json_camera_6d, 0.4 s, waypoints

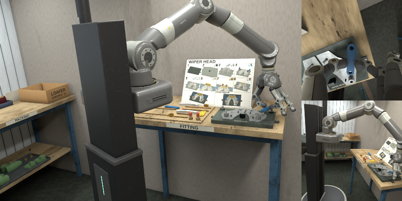R 588 34 1381, 11 96 25, 61 13 -78, 16, tips 0 -22 159, 30 109 170, 0 16 161, -30 95 176. Base. Camera 523, -9 -96 -27
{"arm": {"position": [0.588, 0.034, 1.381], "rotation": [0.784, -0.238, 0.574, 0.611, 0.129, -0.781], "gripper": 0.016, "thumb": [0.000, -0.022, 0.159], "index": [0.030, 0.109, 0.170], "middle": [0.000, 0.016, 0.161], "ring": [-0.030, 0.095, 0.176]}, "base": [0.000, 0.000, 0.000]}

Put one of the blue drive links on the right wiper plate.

{"arm": {"position": [0.588, 0.040, 1.383], "rotation": [0.788, -0.246, 0.564, 0.606, 0.147, -0.782], "gripper": 0.001, "thumb": [0.000, -0.009, 0.151], "index": [0.030, 0.109, 0.169], "middle": [0.000, -0.003, 0.149], "ring": [-0.030, 0.096, 0.176]}, "base": [0.000, 0.000, 0.000]}
